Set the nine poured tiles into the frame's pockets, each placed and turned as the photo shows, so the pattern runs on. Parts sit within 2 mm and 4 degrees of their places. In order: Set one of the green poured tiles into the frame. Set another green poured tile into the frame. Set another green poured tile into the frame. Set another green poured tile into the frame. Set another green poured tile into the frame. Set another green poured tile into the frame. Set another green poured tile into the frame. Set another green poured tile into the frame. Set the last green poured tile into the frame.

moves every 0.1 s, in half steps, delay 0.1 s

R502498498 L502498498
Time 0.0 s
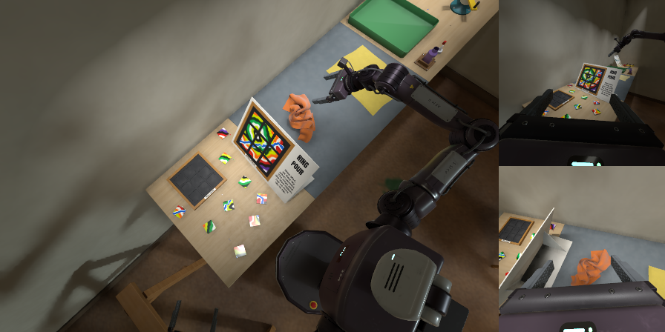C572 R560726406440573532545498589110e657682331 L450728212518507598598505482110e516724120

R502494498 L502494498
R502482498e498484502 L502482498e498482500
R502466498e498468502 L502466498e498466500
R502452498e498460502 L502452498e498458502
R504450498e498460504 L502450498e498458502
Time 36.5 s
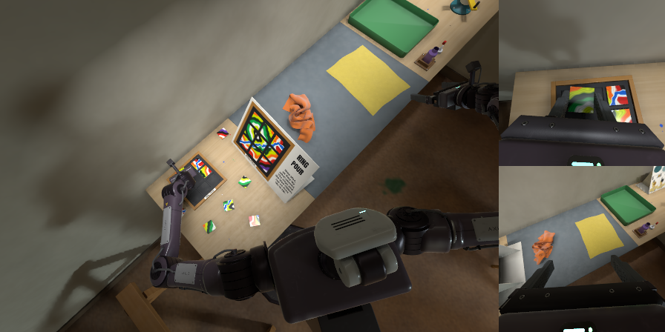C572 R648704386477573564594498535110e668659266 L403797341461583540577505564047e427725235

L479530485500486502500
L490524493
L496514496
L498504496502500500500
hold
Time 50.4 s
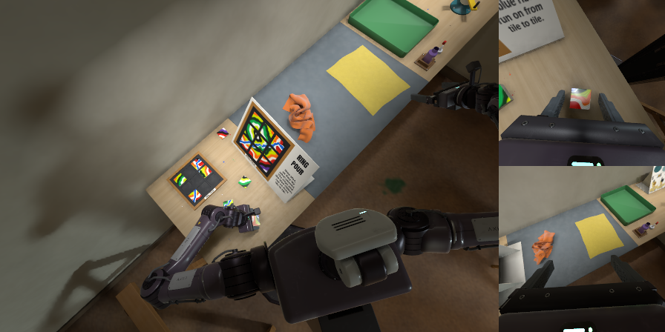C572 R648704386477573564594498535110e668659266 L495800287543590507517500401064e423717224

hold
L498506498
L498516500
L498528500500502500500
L496534498
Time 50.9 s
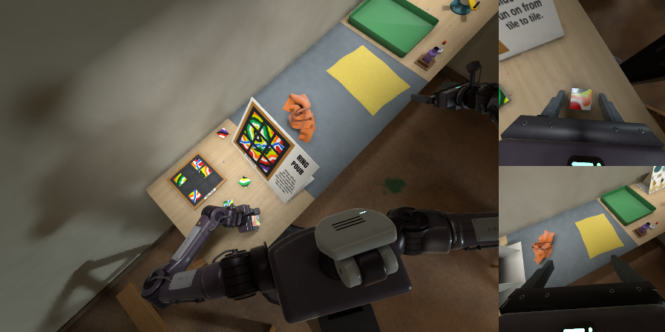C572 R648704386477573564594498535110e668659266 L495804287543590507516500401064e424719224

L496532498
L498522498
L498510498
hold
hold
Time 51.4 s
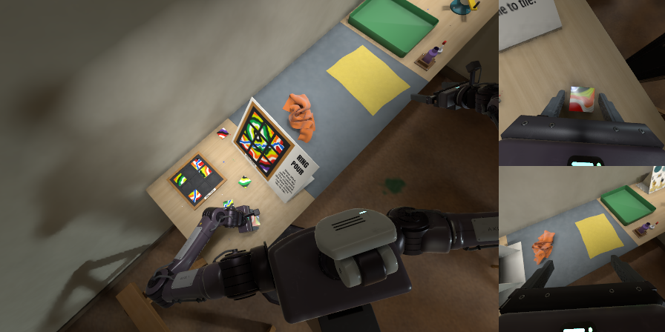C572 R648704386477573564594498535110e668659266 L494809287543590507516500401064e425721224

L500500498502500500478
hold
hold
L498500498
hold
hold
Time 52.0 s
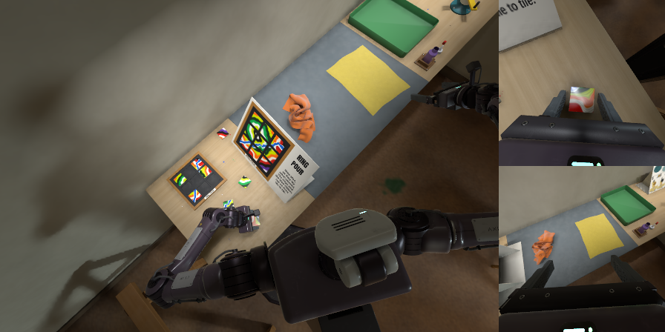C572 R648704386477573564594498535110e668659266 L494809287543590507516500401048e425721224

hold
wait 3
L496488500
L494474502500498500500e496492498
L487468507500488500500e493484491
L481468511500478500500
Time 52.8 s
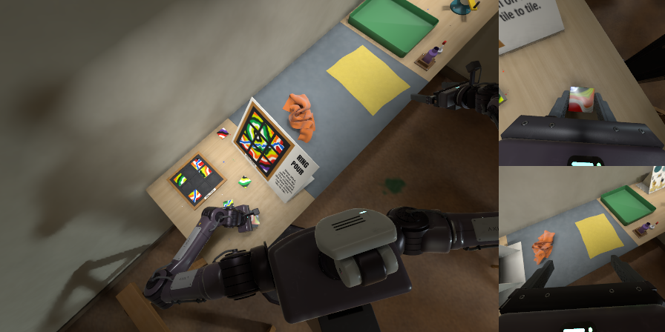C572 R648704386477573564594498535110e668659266 L493805288543590509520500402047e424718223

L475472516502470498500
L470474522502464498500
L468476522502462498500
L466480522502462500500
L464482524502464500500
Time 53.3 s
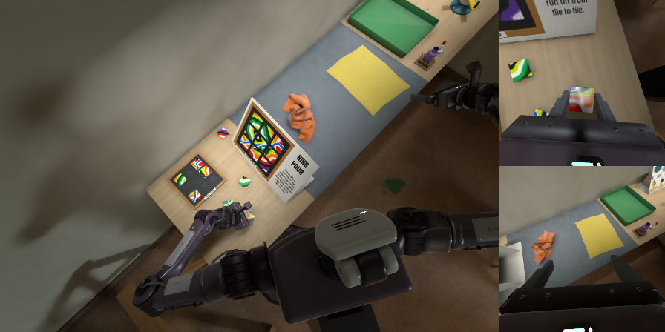C572 R648704386477573564594498535110e668659266 L485798294538590523551501414047e420709219

L464484526502464498500
L464486524502462498500
L462486524502462500500
L462488524502464500500
L462490524502464500500
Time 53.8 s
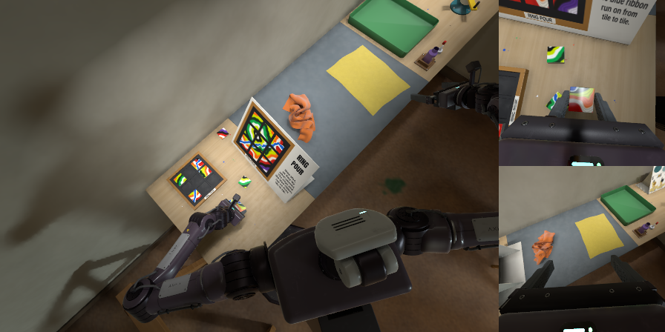C572 R648704386477573564594498535110e668659266 L475794301528589536577502437047e418702218

L460492523502464502500
L460492523502462502500
L460492523502462500500
L460494523502464500500
L460496523502464502500
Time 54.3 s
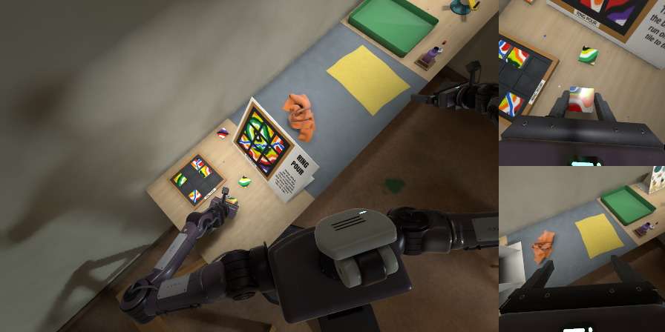C572 R648704386477573564594498535110e668659266 L464793308513588545595503468047e417700218

L460496521502462502500
L458496521502462500500e510526495
L458496523502464500500
L460498521502464502500
L460500521502464502500
